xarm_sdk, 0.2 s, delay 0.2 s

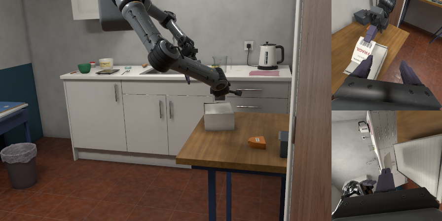R 463 -49 184, 14 94 -31, -5 -30 -95, 0. L 359 52 233, 15 -77 -63, -99 -14 -7, 76. Base. Camera 194 -1681 572, 0 96 -28, 100 -1 -5
right.set_servo_cartesian([463.4, -49.4, 184.0, -108.0, 0.4, -8.8])
right.set_gripper_position(3)
left.set_servo_cartesian([358.6, 51.7, 232.8, -174.0, -50.9, -86.8])
left.set_gripper_position(689)
base.move(0.0, 0.0, 0.0)

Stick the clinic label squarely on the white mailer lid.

right.set_servo_cartesian([458.5, -39.6, 180.9, -108.1, 0.3, -5.5])
right.set_gripper_position(1)
left.set_servo_cartesian([358.6, 51.3, 232.8, -174.1, -50.9, -86.8])
